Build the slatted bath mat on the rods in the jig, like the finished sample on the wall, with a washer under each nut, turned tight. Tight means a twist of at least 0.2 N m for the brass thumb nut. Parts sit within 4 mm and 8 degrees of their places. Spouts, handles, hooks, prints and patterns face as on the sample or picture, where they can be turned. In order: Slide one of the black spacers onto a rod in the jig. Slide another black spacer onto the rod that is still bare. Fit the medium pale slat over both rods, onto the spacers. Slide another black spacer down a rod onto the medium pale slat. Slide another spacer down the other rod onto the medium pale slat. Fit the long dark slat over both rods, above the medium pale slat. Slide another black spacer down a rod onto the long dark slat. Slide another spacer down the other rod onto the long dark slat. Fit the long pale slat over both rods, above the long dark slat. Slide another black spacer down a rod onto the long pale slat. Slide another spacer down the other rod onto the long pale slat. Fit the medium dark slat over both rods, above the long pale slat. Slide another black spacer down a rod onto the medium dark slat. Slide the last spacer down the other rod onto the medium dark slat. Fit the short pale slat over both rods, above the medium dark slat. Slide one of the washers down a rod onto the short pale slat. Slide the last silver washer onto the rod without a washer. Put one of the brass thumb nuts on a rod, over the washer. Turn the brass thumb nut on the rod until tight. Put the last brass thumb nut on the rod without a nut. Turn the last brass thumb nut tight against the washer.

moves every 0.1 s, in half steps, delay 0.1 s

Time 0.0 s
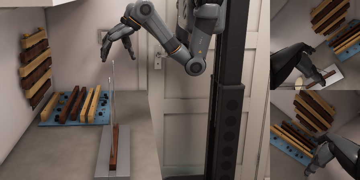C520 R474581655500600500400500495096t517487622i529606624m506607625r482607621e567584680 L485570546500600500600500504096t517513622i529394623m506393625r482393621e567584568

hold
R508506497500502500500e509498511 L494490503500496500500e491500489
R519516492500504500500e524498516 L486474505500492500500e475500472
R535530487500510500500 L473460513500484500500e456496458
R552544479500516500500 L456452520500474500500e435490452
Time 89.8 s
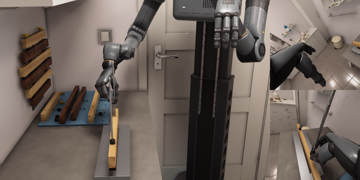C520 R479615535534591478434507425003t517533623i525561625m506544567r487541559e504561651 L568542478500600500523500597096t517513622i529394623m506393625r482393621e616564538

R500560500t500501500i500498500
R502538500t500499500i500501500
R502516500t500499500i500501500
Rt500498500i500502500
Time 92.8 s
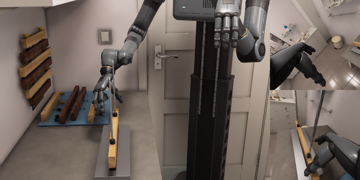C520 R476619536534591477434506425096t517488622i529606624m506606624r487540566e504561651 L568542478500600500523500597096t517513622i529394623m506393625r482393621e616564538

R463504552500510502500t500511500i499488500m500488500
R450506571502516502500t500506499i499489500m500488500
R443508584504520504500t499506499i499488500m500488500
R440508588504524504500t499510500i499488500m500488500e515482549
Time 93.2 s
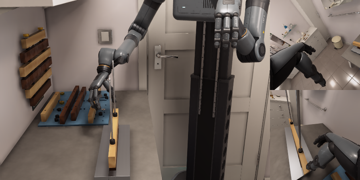C520 R468620547531592476429506430071t517502624i528590625m506590624r487540566e505559658 L568542478500600500523500597096t517513622i529394623m506393625r482393621e616564538

R438508586504526504500t500512500i499489500m500488500
R438508586504524504500t500511500i499488500m500488500
R440510586504524504500t500510500i500495500m500495500
R438510588504524504500t500509500i500495500m500496500
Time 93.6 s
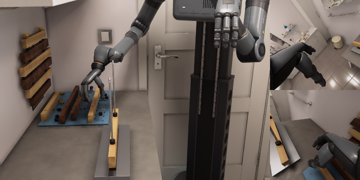C520 R454622566524593473417506445044t517514624i526576625m506575625r487540566e509555667 L568542478500600500523500597096t517513622i529394623m506393625r482393621e616564538

R438510588505526506500t500502500m500497500
R438508586505526506500m500498500
R440508586505528506500t500500499
R440508586507528505500t500506499i500497499m500498499r500500499
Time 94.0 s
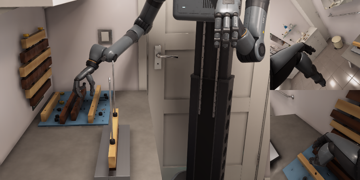C520 R440624585516595472408504462034t517520624i526571625m506570625r487540566e513554673 L568542478500600500523500597096t517513622i529394623m506393625r482393621e616564538

R440510586506526503500t500502500i500499500m500501500r500500501
R438508586504524504500t500501500i500499500m500499500r500500501e497492506
R438508586504522504500i500501500m500501500
R438510586504520504500i500501500
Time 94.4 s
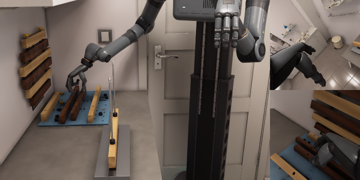C520 R426626604508596473402503482030t517523623i526569625m506570624r487540567e515553674 L568542478500600500523500597096t517513622i529394623m506393625r482393621e616564538

R443522578504518504500m500501500
R452532567502514504500
R470534543502508502500
R488530517
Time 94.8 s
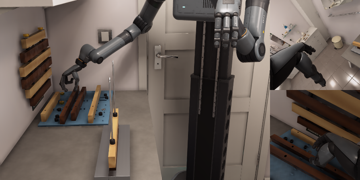C520 R413631622502597475400501495031t517523623i526570625m506571624r487540567e512552673 L568542478500600500523500597096t517513622i529394623m506393625r482393621e616564538

R496520504
R500510500
hold
hold
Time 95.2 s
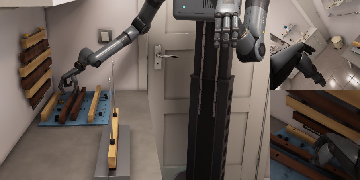C520 R411635624501597475400500496031t517523623i526570625m506571624r487540567e510554671 L568542478500600500523500597096t517513622i529394623m506393625r482393621e616564538

hold
R500514500500502502500
R502530498
R502534498
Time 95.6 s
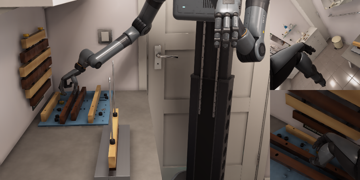C520 R411638624500597476400500497031t517523623i526570625m506571624r487540567e511554670 L568542478500600500523500597096t517513622i529394623m506393625r482393621e616564538

R500530498
R500528500
R500524500
R500514502
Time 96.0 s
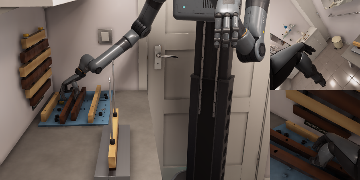C520 R411644624500597476400500497031t517523623i526570625m506571624r487540567e510557665 L568542478500600500523500597096t517513622i529394623m506393625r482393621e616564538

R500504500
hold
Rt500502500i500498500m500498500
Rt500504500i500495500m500496500
Rm500496500
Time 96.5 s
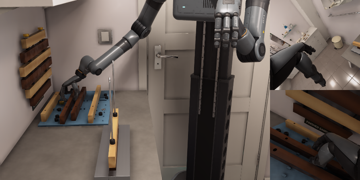C520 R411646624500597476400499497029t517524623i526569625m506570624r487540567e510558664 L568542478500600500523500597096t517513622i529394623m506393625r482393621e616564538

Rt500503500i500495500m500496500
Rt500498500i500495500m500496500
Ri500495500m500496500
Ri500495500m500496500
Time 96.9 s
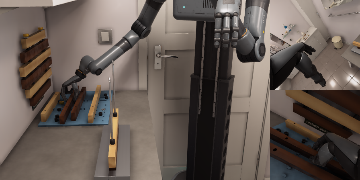C520 R411646624500597476400499497022t517525623i525563625m506564624r487540567e510558664 L568542478500600500523500597096t517513622i529394623m506393625r482393621e616564538

Ri500499500m500496500
Ri500501499m500496500
Rm500495500
Rt501506499i500496499m500498499r500500499
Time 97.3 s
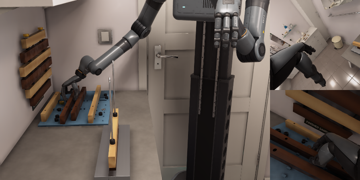C520 R410646624500597476400499497021t517523623i525562624m506560625r487540567e510558664 L568542478500600500523500597096t517513622i529394623m506393625r482393621e616564538

Rt502516497i499491498m500494497r500500497
Rt502525493i499487496m500490494
Rt502526492i499487496m500488494r500500497
Rt503527491i499486495m500487494r500500497
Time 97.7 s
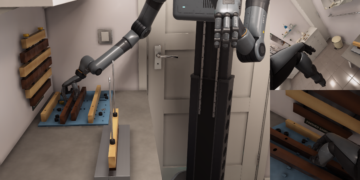C520 R411646624500597476400499497016t517526623i525559624m506559624r487540564e510558664 L568542478500600500523500597096t517513622i529394623m506393625r482393621e616564538

Rr500500497
Rr500500497
Rm500488494r500500497
hold
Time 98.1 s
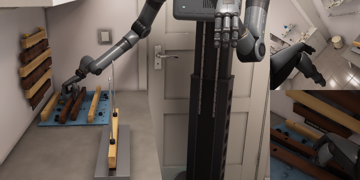C520 R411646624500597476400499497016t516526623i525559624m506559624r487540561e510558664 L568542478500600500523500597096t517513622i529394623m506393625r482393621e616564538

R500496500r500501497
R500482500
R500460500
R500428498r500501499
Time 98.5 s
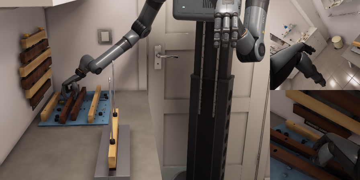C520 R411643624500597476400500497016t516526623i525559624m506559624r487541557e510557665 L568542478500600500523500597096t517513622i529394623m506393625r482393621e616564538

R505408491e509468549
R521416464e513482535
R534434435e521502510
R542450414e521516490
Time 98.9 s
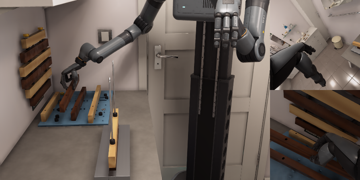C520 R414626618500597476400499497016t516526623i525559624m506559624r487542557e513553673 L568542479500600499523500597096t517513622i529394623m506393625r482393621e616564538

R546458405e518522478
R548464405e516524472
R548464405e509522469
R548462407e505522467
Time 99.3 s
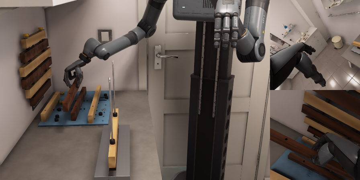C520 R424617598500597476400499497016t516526623i525559624m506559624r487542557e517558669 L568542478500600500523500597096t517513622i529394623m506393625r482393621e616564538

R548458409e501522464
R548454409e499520462
R546452409e494518456
R544448414e490518453
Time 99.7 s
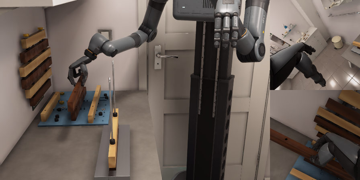C520 R435608578500597476400499497016t516526623i525559624m506559624r487542557e518562661 L568542478500600499523500597096t517513622i529394623m506393625r482393621e616564538

R544446416e487516449
R544442416e485514445
R543440418e482512439
R543438420500500498500e480510436
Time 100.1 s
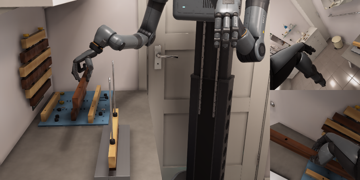C520 R444596559500597476400499497016t516526623i525559624m506559624r487542557e516566650 L568542478500600499523500597096t517513622i529394623m506393625r482393621e616564538

R543434420
R543432422
R543434424i499486495m500489495r500501500
R545434424
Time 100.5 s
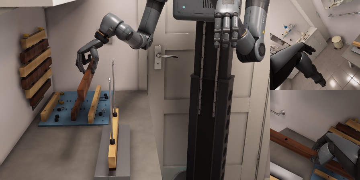C520 R454582542500597476400500497016t516526623i525559624m506559624r487542557e512568635 L568542478500600500523500597096t517513622i529394623m506393625r482393621e616564538

R545434424
R547434425
R551434425e488480417
R554434427500498498500e487474419
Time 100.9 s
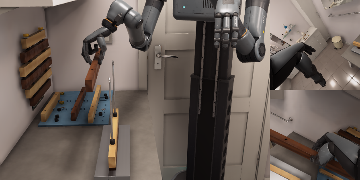C520 R464567525500597476400500497016t516526623i525559625m506559624r486543557e509566616 L568542478500600500523500597096t517513622i529394623m506393625r482393621e616564538

R554436431e477466426
R556442433e481466429
R551454439e498470434
R534484459
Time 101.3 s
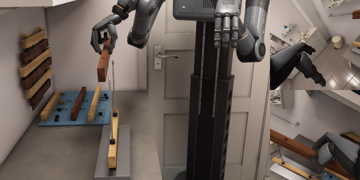C520 R476555509501597476400500497016t516526623i525559625m506559624r486543557e505559599 L568542478500600500523500597096t517513622i529394623m506393625r482393621e616564538

R518510478
R505514493
R500506502
R500500502498500500500
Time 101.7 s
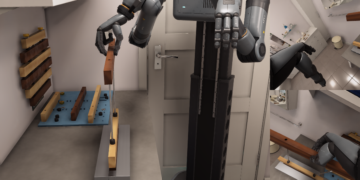C520 R480556505501597476400500497016t516526623i525559625m506559624r486543557e507557594 L568542478500600500523500597096t517513622i529394623m506393625r482393621e616564538

hold
Ri499485494
hold
hold
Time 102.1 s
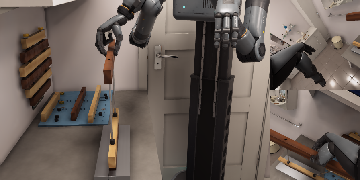C520 R480556505501597475400500497016t516526623i525559625m506559624r486543557e507558594 L568542478500600500523500597096t517513622i529394623m506393625r482393621e616564538

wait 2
R500498502
hold
R502496502
hold
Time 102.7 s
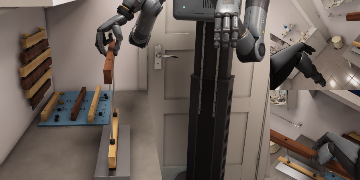C520 R479556505501597475400500497016t516526623i525559625m506559624r486543557e507558594 L568542478500600500523500597096t517513622i529394623m506393625r482393621e616564538

R500498502
hold
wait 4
R502500502
R502504502500502502500
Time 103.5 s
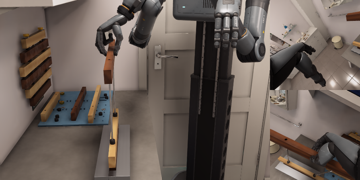C520 R480556505501597475400500497016t516526623i525559625m506559624r486543557e507558594 L568542478500600500523500597096t517513622i529394623m506393625r482393621e616564538

R502508502498502502500
R502508500498502502500
R502508500498502502500
R500510502
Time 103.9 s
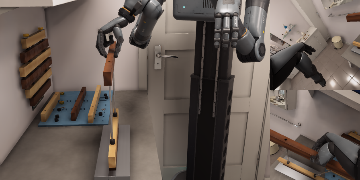C520 R480558505499597475400498498016t516526623i525559624m506559624r486543557e508558595 L568542478500600500523500597096t517513622i529394623m506393625r482393621e616564538

R500510502i499484494m500490496
R500508502
R500508502
R502508500e493500507
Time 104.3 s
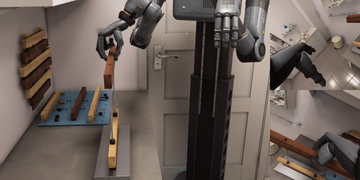C520 R480560505499597474400498498016t516526623i525559625m506559625r486543557e508559596 L568542478500600500523500597096t517513622i529394623m506393625r482393621e616564538

R502508500e487498507
R500508500e487498507
R500508502e487498507
R500508502e491500507
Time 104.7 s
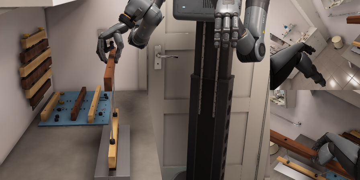C520 R480563505499597474400498499016t516526623i525559625m506559625r486543557e506559598 L568542478500600500523500597096t517513622i529394623m506393625r482393621e616564538

R500510502
R502510502
R502508500
R502508500
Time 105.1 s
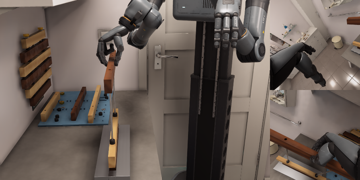C520 R480565505499597474400498499016t516526623i525559625m506559625r486543557e505559599 L568542478500600500523500597096t517513622i529394623m506393625r482393621e616564538

R500510502
hold
R500502500
R500498500
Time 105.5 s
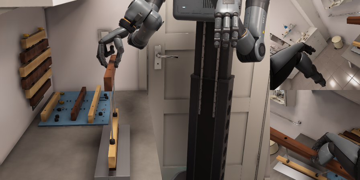C520 R480567505499597474400498499016t516526623i525559625m506560625r486543557e505560600 L568542478500600500523500597096t517513622i529394623m506393625r482393621e616564538

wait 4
Rt505526492i499484493m500489495
R502496498
R502490498
R502484500
R500482500
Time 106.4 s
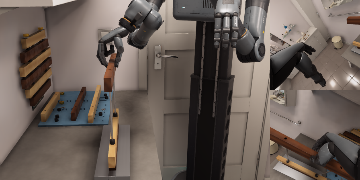C520 R480566505499597474400498498016t516526623i524558624m506559625r486543557e505560600 L568542478500600500523500597096t517513622i529394623m506393625r482393621e616564538

R500486500
R500488500
hold
hold
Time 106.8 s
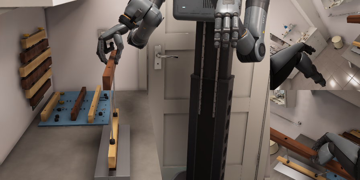C520 R480563505499597474400498498016t517526623i525558624m506559625r486543557e505559598 L568542478500600500523500597096t517513622i529394623m506393625r482393621e616564538

hold
hold
R502496502502500500500
R502496502504500502500
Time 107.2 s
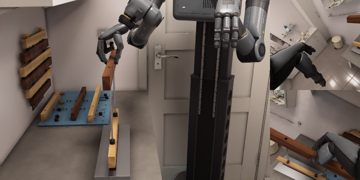C520 R480563505499597475400498498016t517526623i525558624m506559625r486543557e505559598 L568542478500600500523500597096t517513622i529394623m506393625r482393621e616564538

R500496500504500502500
R500498500504498502500
R500504500
R500506500
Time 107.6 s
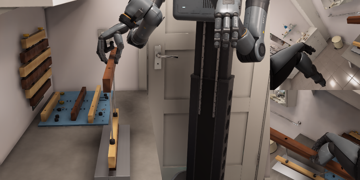C520 R480563505498597478400497498016t517526623i525558624m506559625r486543557e505558597 L568542478500600500523500597096t517513622i529394623m506393625r482393621e616564538

R500506502
R500506502
R502508502
R502508502
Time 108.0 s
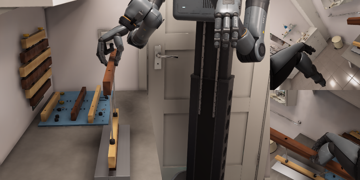C520 R480565505498597478400497498016t517526623i525558624m506559625r486543557e505559598 L568542478500600500523500597096t517513622i529394623m506393625r482393621e616564538

R500506500t503527491m500491496
R500504500
hold
hold
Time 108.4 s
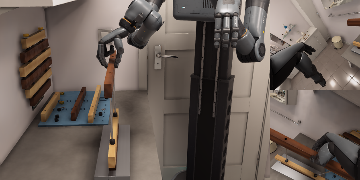C520 R480567505498597478400497498016t516526623i525558624m506559625r486543557e505559599 L568542478500600500523500597096t517513622i529394623m506393625r482393621e616564538

R502514502
R500532500
R500552500
R500570500
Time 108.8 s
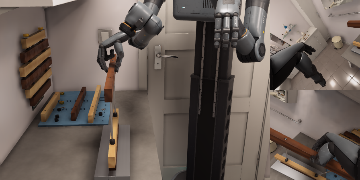C520 R480572505498597478400497498016t516526623i525558624m506559625r486543557e506560600 L568542478500600500523500597096t517513622i529394623m506393625r482393621e616564538

R500584502e506512524
R500590502e504510524
R500592502e508510519
R500592500500500498500e509508513
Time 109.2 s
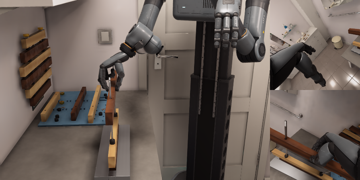C520 R480592505498598478400497498016t516526623i525558624m506559625r486543557e508563605 L568542478500600500523500597096t517513622i529394623m506393625r482393621e616564538

R500588502e509506507
R500580500e509504505
R500562500e506504501
R502544502t503520494i499488495m500493497e504502500
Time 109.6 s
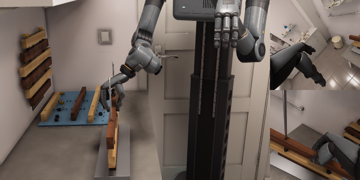C520 R479611505499598478400498498016t516526623i525558624m506559625r486543557e510564607 L568542478500600500523500597096t517513622i529394623m506393625r482393621e616564538

R502528502t501507499i500496499m500498499
R500516502t500499500i500501500m500501500
R500506500t500499500i500501500m500501500
Rt500499500i500502500m500502500
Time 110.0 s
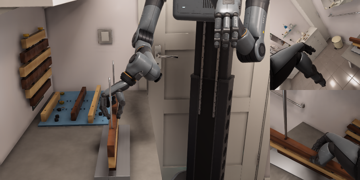C520 R479617505499598478400498498019t516524624i525560625m506560625r486543557e510564606 L568542478500600500523500597096t517513622i529394623m506393625r482393621e616564538

Rt500498500i500502500m500502500
Rt500495500i501507500m500507500r500499501
Rt501491500i501513500m500513500r500499505
Rt501488500i502516500m500516499r500497507
